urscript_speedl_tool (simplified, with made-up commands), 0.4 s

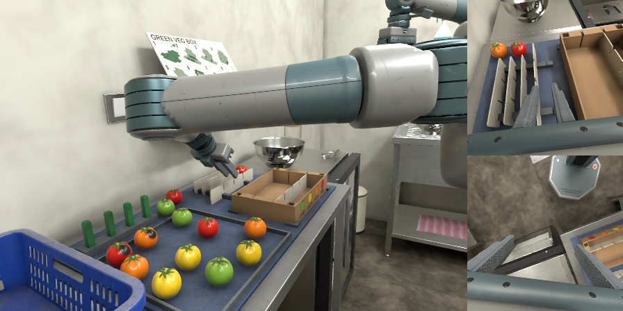R 547 24 1043, 0 100 0, -89 0 -45, 128. L -25 310 982, 39 70 60, 84 -1 -54, 26. Base. Camera 405, -1 24 97, 100 5 0

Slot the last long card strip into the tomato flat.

right: speedl(in_tool([-0.001, -0.001, 0.000, 0.00, 0.00, 0.00]), a=5)
right: rq_move(0)
left: speedl(in_tool([-0.026, -0.034, 0.011, 0.00, 0.00, 0.00]), a=5)
left: rq_move(203)
set_base([0.000, 0.000, 0.000])
